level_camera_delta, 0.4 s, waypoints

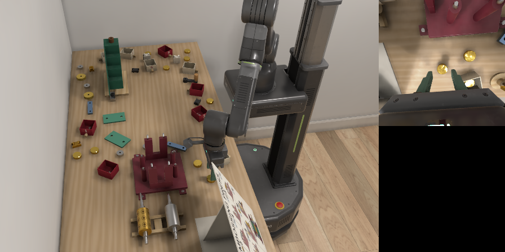R 97 1049 929, 0 100 0, -18 0 98, 46. Base. Camera 1097, 1 67 74, 100 -2 0

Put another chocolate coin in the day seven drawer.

R499531502500500500500 B500500500
